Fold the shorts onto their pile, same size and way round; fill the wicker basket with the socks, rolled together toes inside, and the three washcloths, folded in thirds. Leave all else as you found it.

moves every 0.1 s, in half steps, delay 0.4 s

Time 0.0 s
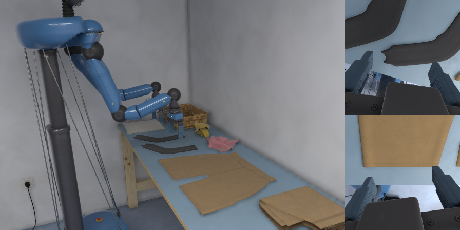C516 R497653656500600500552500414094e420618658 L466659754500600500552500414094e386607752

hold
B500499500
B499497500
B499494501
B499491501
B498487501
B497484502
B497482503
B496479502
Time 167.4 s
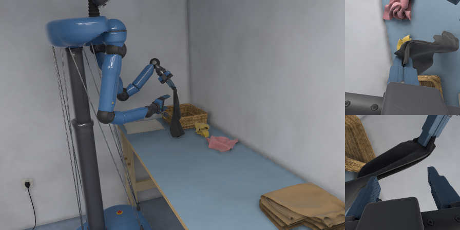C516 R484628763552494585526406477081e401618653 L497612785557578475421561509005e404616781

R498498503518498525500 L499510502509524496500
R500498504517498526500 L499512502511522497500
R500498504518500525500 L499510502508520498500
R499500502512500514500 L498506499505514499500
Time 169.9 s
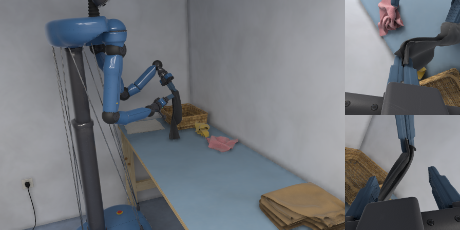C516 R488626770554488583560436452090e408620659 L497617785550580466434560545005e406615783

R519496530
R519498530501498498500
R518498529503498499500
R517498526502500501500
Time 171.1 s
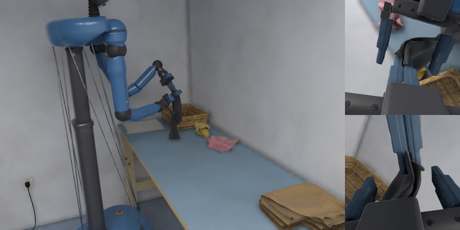C516 R500623789554485583561438450093e421622676 L497617785550580466434560545005e406615783

hold
R501498498500500500460
R501498498502502501461
R502498497502502501460
R502498497501500498500
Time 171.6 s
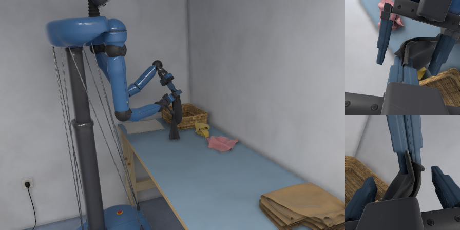C516 R500623789554486583561439450091e421622676 L497617785550580466434560545005e406615783

R502498497501500498474
R501498498
R501496498500500500484
R503496499
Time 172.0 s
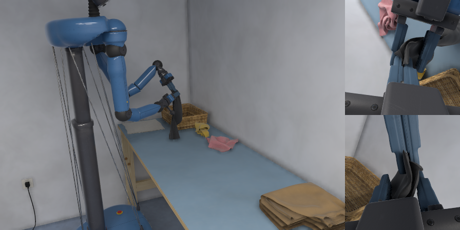C516 R501623788554485583561439449034e421622676 L497617785550580466434560545005e406615783

R501498498
hold
hold
hold
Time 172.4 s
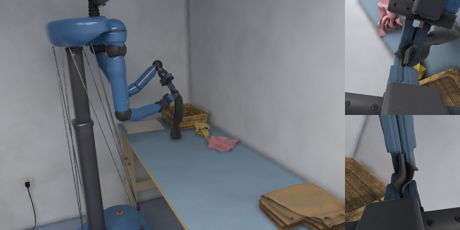C516 R501622788554484582560439449008e421622676 L497617785550580467434560545005e406615783

hold
hold
hold
hold
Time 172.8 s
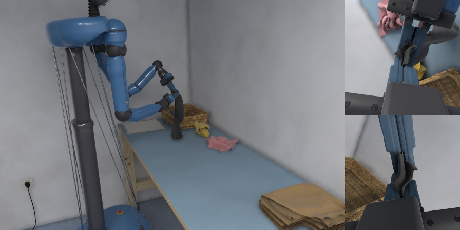C516 R502622787554484583560439449008e421622676 L497617785550580466434560545005e406615783

hold
hold
hold
hold
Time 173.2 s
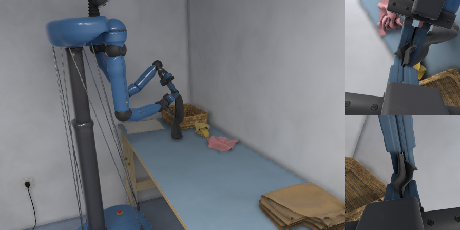C516 R502622787554484583560439449008e421622676 L497617785550580466434560545005e406615783

hold
hold
hold
hold
